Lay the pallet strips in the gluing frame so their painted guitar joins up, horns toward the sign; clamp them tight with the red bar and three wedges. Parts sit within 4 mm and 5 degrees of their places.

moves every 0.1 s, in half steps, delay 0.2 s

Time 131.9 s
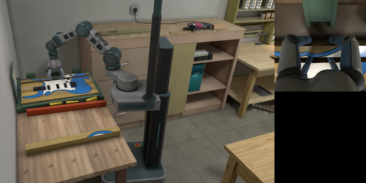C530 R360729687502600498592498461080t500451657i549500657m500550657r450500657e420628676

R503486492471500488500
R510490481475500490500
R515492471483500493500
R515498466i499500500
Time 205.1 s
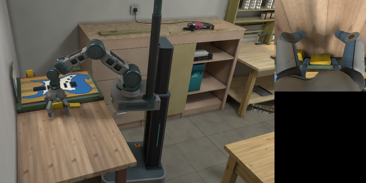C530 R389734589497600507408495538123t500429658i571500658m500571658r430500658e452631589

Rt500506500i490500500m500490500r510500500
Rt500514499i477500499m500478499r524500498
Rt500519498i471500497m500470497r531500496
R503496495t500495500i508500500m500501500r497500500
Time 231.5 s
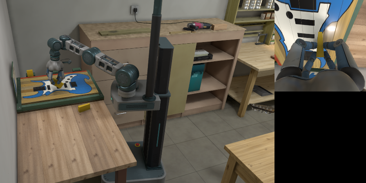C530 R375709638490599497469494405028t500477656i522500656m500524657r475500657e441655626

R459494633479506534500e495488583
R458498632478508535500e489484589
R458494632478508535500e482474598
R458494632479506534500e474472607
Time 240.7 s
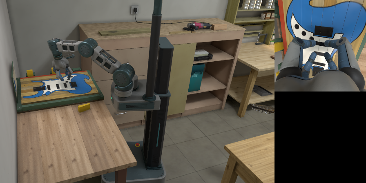C530 R388709652513596524474527407045t500468658i532500657m500532657r468500657e438636608

R567508400505498472500e506490442
R559504412503498476500e501486452
R551506424503498479500e502488459
R546506434504498480500e500488463
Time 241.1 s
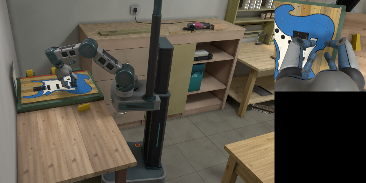C530 R403710630530591529482536408045t500468658i532500657m500532657r468500657e441632594

R544506435503498482500e502488466
R544510435503498485500
R543516436503498485500
R540526439502500487500e509510468
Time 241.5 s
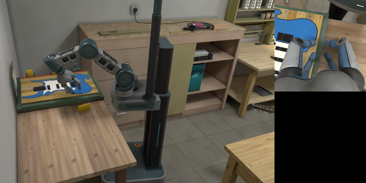C530 R413711615542585532489540409045t500468658i532500657m500532657r468500657e442629586

R537538444502500490500
R532544454500500494500
R524542466
R514530480499500498500
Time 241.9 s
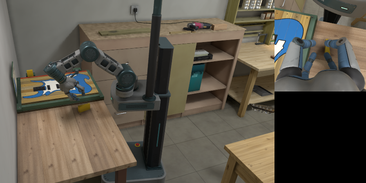C530 R421716602549580535493543410045t500468658i532500657m500532657r468500657e445632579

R506514492
hold
hold
hold
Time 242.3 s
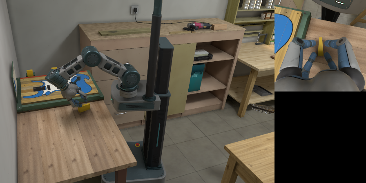C530 R425722597550579535494543410045t500468658i532500657m500532657r468500657e447636576

hold
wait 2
R500518497
R499536496500498500500
R500544497
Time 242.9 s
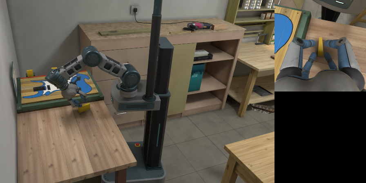C530 R425722597550580534494543410045t500468658i532500657m500532657r468500657e447636577

R499542498
R498538501
R500530500t500506500i495500500m500495500r505500500e507530499
R500518500
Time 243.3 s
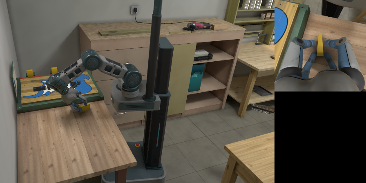C530 R425730597550579535495543410045t500468658i532500657m500532657r468500657e447642576

Rt500506500i495500500m500495500r505500500
Rt500506500i495500500m500495500r505500500
Rt500506500i495500500m500501500r499500500
Rt500501500i495500500
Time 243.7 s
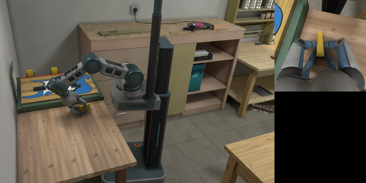C530 R425735597550579535495543410035t500474658i527500657m500528658r472500658e447646576

Rt500506497i491500496m500489496r511500496
Rt500512494i482500491m500478491r522500491
R500496500t500517491i475500486m500472486r528500486
R500478500m500474487
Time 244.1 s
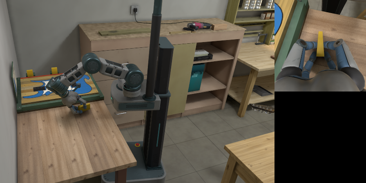C530 R425735597550580535495543410030t500477658i524500658m500526657r474500657e447646576

R500454500r525500487
R500422500m500475487
R500402503
R498412510500502503500
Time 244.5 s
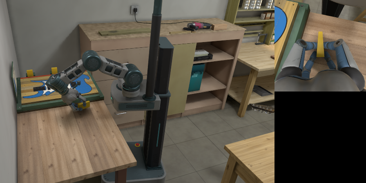C530 R425728597549580535495543410028t500479657i523500657m500525657r476500657e448643576

R496438522497502505500
R489464555492502515500e531474539
R481480588487504525500e549482563
R475488614483506533500e569476586
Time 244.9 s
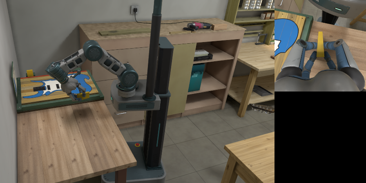C530 R424712600546582533493540409028t500479657i523500657m500525657r476500657e449629578

R472490627482508537500e575470596
R471490631480508538500e569476599
R469490635480506541500e561472595
R468490637479506542500e542464585
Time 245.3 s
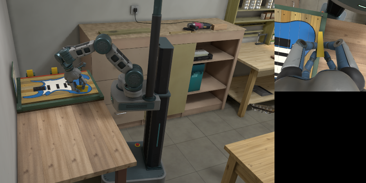C530 R418710623527594520481526405028t500479657i523500657m500525657r476500657e461624594

R471490634477508541500e518462572
R471492631477508541500e492468568
R469492632477508541500e471480573
R469494635476508539500e453492589
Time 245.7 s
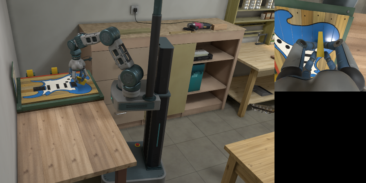C530 R412709651500600505471505404028t500479657i523500657m500525657r476500657e469618612

R469494635473506539500e445504611
R468494634473506539500e452522634
R469494638473508539500
R470496637473508539500
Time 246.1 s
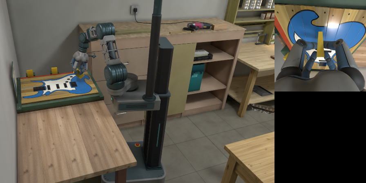C530 R404707678473596489469480407028t500479657i523500657m500525657r476500657e461616630

R472498636475506538500
R472504630476506534500
R474510620481504527500
R478516591489502518500
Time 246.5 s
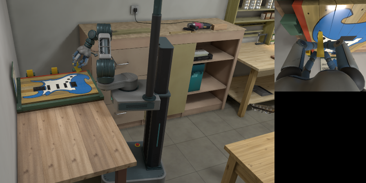C530 R398705705449582475472457414028t500479657i523500657m500525657r476500657e455625662

R484518558t500514493i477501487m499475487r524501487
R491512526i476501487m499475487r524501487
Ri477501487m499475487r524501487
Ri477501487m499475487r524501487
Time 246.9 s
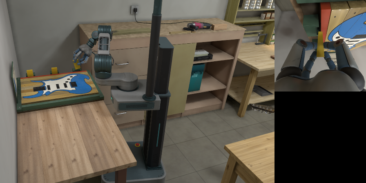C530 R394708722441575470476448418028t500479657i523500657m500525657r476500657e454635687

Ri477501487m499475487r524501487
Ri477501487m499475487r524501487
Ri477501487m499475487r524501487
R500500500i477501487m499475487r524501487
Ri477502487m499475487r524502487
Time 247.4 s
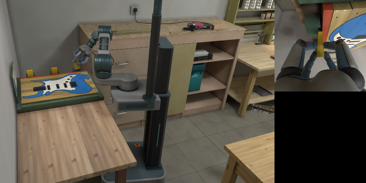C530 R394709722441575471476448418028t500479657i523500657m500525657r476500657e454636689

Ri477502487m499475487r524502487
Ri477502487m499475487r524502487
Ri476502487m499475487r524502487
R500506500500502500500i476502487m499475487r524502487
R500514500i476502487m499475487r524502487
R499518498502502499500i476502487m499475487r524502487
R500514500i476502487m499475487r524502488
R499508498498502501500i476502487m499475487r524502488
R496504498498502504500i476502487m499475487r524502488
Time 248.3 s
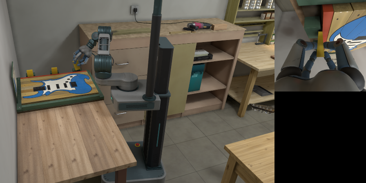C530 R393711722440575471475449418028t500479657i523500657m500525657r476500657e453637688

R498504501496500511500i476502487m499475487r524502488
R504506502493500517500i476502487m499475487r524502488
R511508506491500521500i476502487m499475487r524502488e520514535
R512508505491500521500i476502487m499475487r524502488e521510540
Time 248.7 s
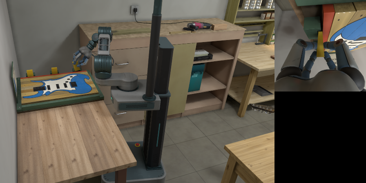C530 R393712722438573471476447419028t500479657i523500657m500525657r476500657e454638689

R510508505493500517500i476502487m499475487r524502488e516508534
R505510503i476502487m499475487r524502488
R503516503i476502487m499475487r524502488
R500524500i476502487m499475487r524502488
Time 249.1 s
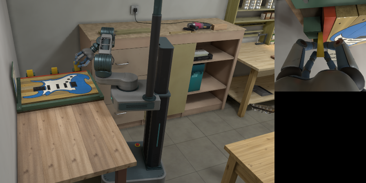C530 R395713723429562467484440422028t500479656i523500657m500525657r476500657e458640696

R500532500500500497500i477502487m499475487r524502488
R499536498500500494500i477502487m499475487r524502487
R499532498t500513494i477502487m499475487r524502487
R499524498502500496500i477502487m499475487r524502487
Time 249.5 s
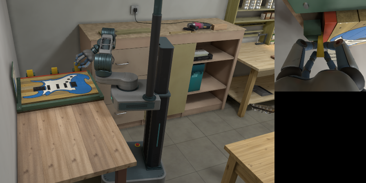C530 R395716723428561467485439422027t500479656i522500657m500525657r476500657e459642697

R498518501i477502487m499475487r524502488
Ri477502487m498475487r524502488
Ri477502487m498475487r524502488
R498508501i477502487m498475487r524503488
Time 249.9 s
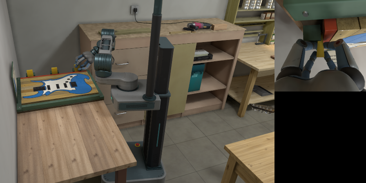C530 R395720723429562467484440422027t500479656i522500656m500525657r476500657e458644697

Ri477503487m498475487r524503488
Rt500516492i473502483m498470483r528503484
R498506501t500521488i466502477m499463477r535502478
R500504500t500517492i473502484m499471484r528502485
Rt500506498i490501496m500490496r510501496
Rt500499500i501500500m500501500r499500500
Rt500497500i503500500m500503500r497500500
Rt500495500i504500500m500504500r496500500
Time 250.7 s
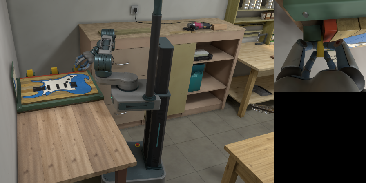C530 R395720723429562467484440422028t500478657i523500657m500525657r475500657e458644697

R500502500
Rr498500500
Rt500495501m500501499r500500499
R500500500500502497500t500491502i502500500m500502500r499500500
R498486501504502489500t500489502i503500500m500503500r498500500
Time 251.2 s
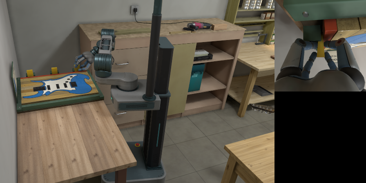C530 R395720722429562467484440421034t500477655i528500657m500530657r471500657e458644697

R497468500509500479500t500488503m500501501
R493448498514498470500t500494502r498500501
R492438497515498466500t500501500i501500500
R493452498510500472500
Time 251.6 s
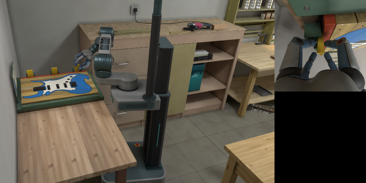C530 R395716723435570470478445419048t500466658i530500657m500532657r470500657e456639693

R496474501508502482500t500507499i496500500m500494500r505500500
R497490500514500485500
R497494497521500484500t500505500m500494500r505500500
R495498494527502482500t500504500i496500500m500494500r505500500
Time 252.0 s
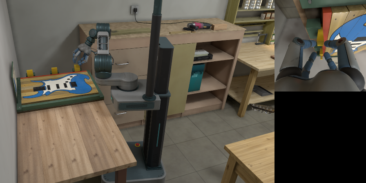C530 R394708723449583477469457415040t500470657i529500657m500529658r471500658e451630684

R495500497528502481500t500504500i496500500m500494500r505500500
R495500497528502481500t500505500i496500501m500494500r505500500
R496500498528502481500t500505500i496500501m500494500r505500500
R496502495528504481500t500505500i496500500m500494500r505500500
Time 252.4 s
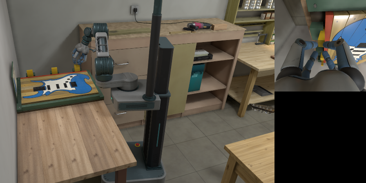C530 R393708722460591492464477410027t500476657i524500657m500522658r477500658e448627671

R496502495528504481500t500505500i494500500m500494500r505500500
R497502497527502482500t500505500i494500500m500494500r505500500
R499506498522502486500t500505500i495500500m500494500r505500500
R499514498513502491500t500505500i494500500m500494500r505500500
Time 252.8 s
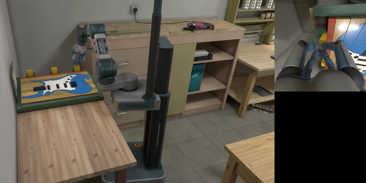C530 R393708722472595511461499408014t500482657i519500658m500515658r483500658e445625657

R502520499t500505500i494500500m500494500r505500500
R502524499t500505500i494500500m500495499r506500500
R502526499t500505500i495500500m500495499r507500499
R500526500t500506500i495500500r507500499
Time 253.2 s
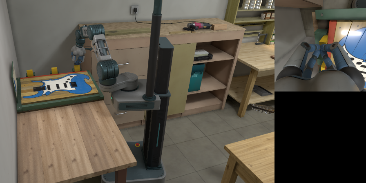C530 R393710722477595519460509409003t500488658i512500657m500510659r487500658e444625652

Rt500503498i497500498m500494497r506500497
Rt500506496i494500496m500491495r510500495
Ri493500496r511500495
hold
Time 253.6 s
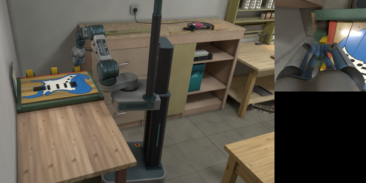C530 R393712722477595519460509409002t500489659i511500658m500510659r488500660e443626652

R500498497t500506498r510500496
R499478498i494500497m500492496r509500495
R509454495t500503498i496500498m500495497r506500496
R528438486t500491499i508500499m500508499r494500498
R544434475t500480500i520500500m500521499r481500499
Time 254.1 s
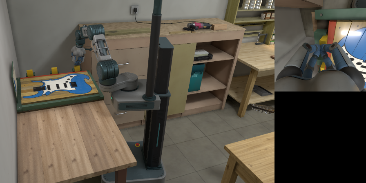C530 R393709722477596519460509409001t500490659i511500658m500510659r489500660e443625651

R553434470t500477501i523500500m500524499r477500499
R550444472t500484499
R541456477t500493499r491500499
R525472486
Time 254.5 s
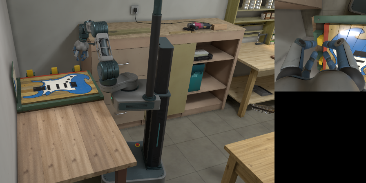C530 R402696717477595519460509409042t500469659i530500658m500530658r471500658e450618644

R512488495i501500500
hold
Ri499500500m500499500
hold
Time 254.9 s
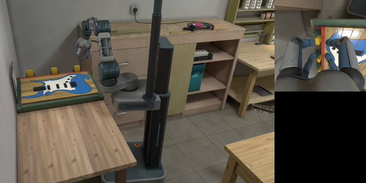C530 R407691714477595519460509409051t500465657i535500658m500535658r465500657e454614639

hold
hold
hold
hold
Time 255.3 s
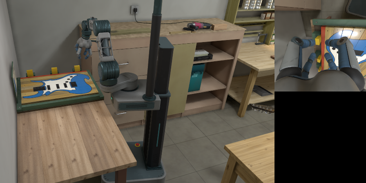C530 R407691714477596519460508409051t500465657i535500658m500534658r465500657e454614640

hold
hold
hold
hold
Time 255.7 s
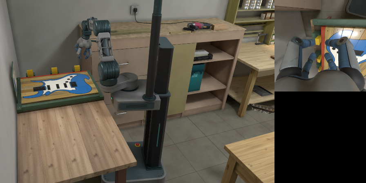C530 R407691714477596519460508409050t500465657i535500658m500534658r465500657e454614640

done
